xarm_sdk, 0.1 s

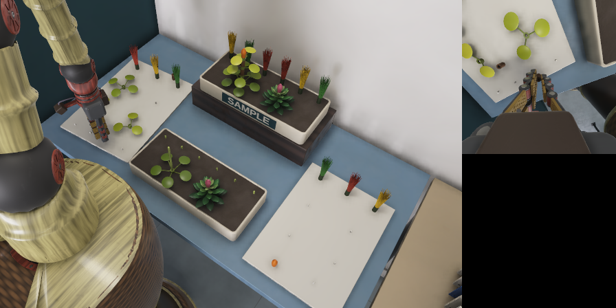R 353 308 60, 0 0 -100, -36 -93 0, 9. Base. Camera -54 -436 1053, 48 32 -82, 58 -81 3
arm.set_servo_cartesian([352.8, 307.6, 59.6, -180.0, -0.1, -21.3])
arm.set_gripper_position(61)
base.move(0.0, 0.0, 0.0)

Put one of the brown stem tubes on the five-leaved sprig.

arm.set_servo_cartesian([356.1, 279.4, 87.9, -180.0, -0.1, -17.8])
arm.set_gripper_position(0)
base.move(0.0, 0.1, 0.0)
